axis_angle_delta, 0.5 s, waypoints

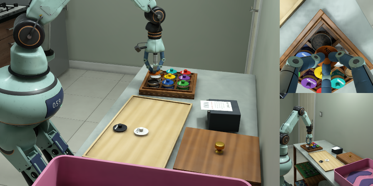R 420 269 900, 1 0 -100, -32 95 0, 10, tips 0 -12 146, 11 6 146, -12 7 146. Base. Camera 765 -1198 1484, -25 87 -42, 96 27 0

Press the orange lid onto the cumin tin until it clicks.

position: -0.9 10.4 -0.1; rotation: 0.23 0.23 0.94 0.9; gripper: 0.0; thumb: 0.0 1.1 -0.6; index: -1.5 -0.8 -0.9; middle: 1.5 -0.9 -0.9
